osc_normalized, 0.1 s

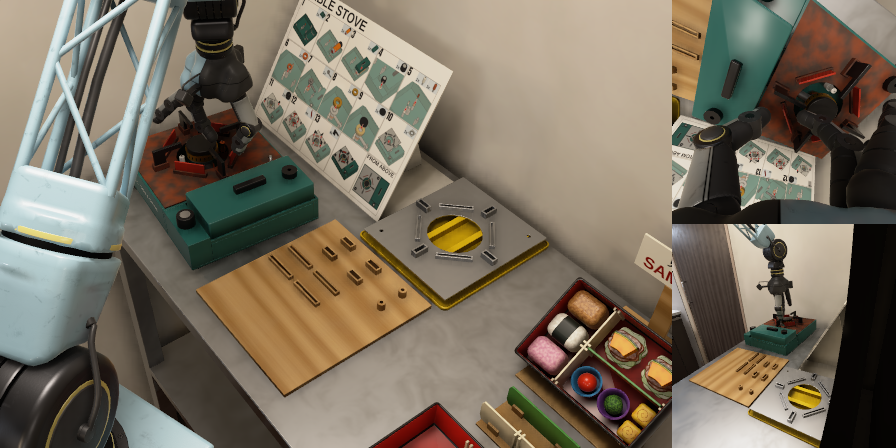R 705 330 144, 1 2 -100, -4 100 2, 35, tips 0 -30 176, 30 124 157, 0 28 178, -30 125 157. Camera -116 -457 969, 61 41 -68, 56 -83 1

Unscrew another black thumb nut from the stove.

[-0.038, 0.134, 0.001, 0.004, -0.011, 0.205, 0.54, 0.000, 0.000, 0.000, 0.000, 0.000, 0.000, 0.000, 0.000, 0.000, 0.000, 0.000, 0.000]
